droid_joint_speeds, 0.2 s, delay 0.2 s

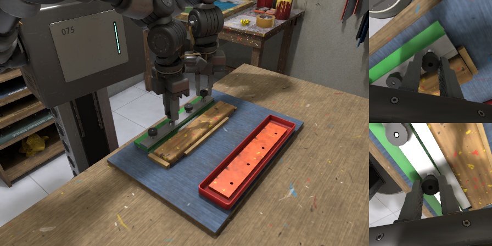R joints 126 -10 -110 104 -55 28 -54, 404 59 74, 0 0 -100, 99 -17 0, 23. L joints 126 32 -112 138 -66 19 155, 380 207 73, 0 0 -100, 64 77 0, 24. Torso joints 558. Camera 904 -339 507, -60 54 -59, 67 74 -2

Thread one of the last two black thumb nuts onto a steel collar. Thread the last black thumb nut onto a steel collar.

[-0.03, -0.01, -0.01, 0.01, 0.00, -0.04, 0.01, 1.00, -0.04, -0.02, -0.01, 0.01, 0.01, -0.05, 0.02, 1.00, 0.000]
